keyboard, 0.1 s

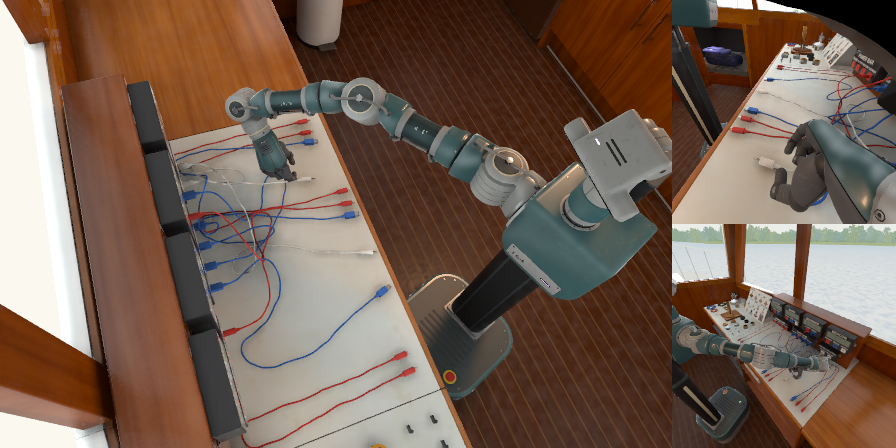R -19 1120 740, 53 85 6, 17 -4 -98, 12, tips 18 28 106, 17 66 108, 6 43 74, -10 40 66, -22 39 59. Base. Camera 1985, 7 89 46, 100 -8 0

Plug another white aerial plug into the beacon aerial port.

> d7 f3 s2
